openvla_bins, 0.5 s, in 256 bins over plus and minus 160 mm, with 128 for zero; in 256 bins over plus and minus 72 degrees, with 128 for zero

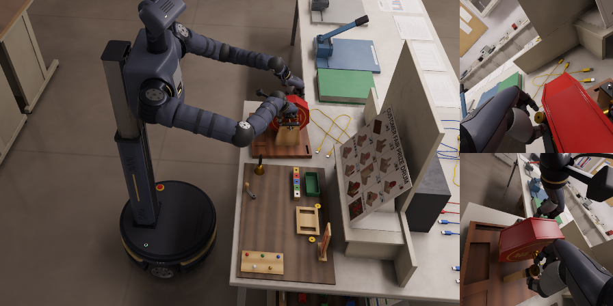R 243 -147 2017, -2 70 72, 62 -55 56, 16, tips 15 25 124, 15 69 126, 6 43 73, -10 41 63, -22 40 57. L 307 -257 2120, -2 69 72, -99 10 -11, 16, tips 15 -25 124, 15 -69 125, 6 -44 70, -10 -41 64, -22 -40 57. Base. Camera 1535, 2 -69 -73

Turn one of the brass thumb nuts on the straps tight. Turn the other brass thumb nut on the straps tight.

128 128 129 129 91 89 43 128 128 128 128 128 128 128 128 129 128 127 129 129 128 129 128 128 127 128 92 89 43 128 128 128 128 128 128 128 129 130 128 129 129 129 128 129 128 128 128
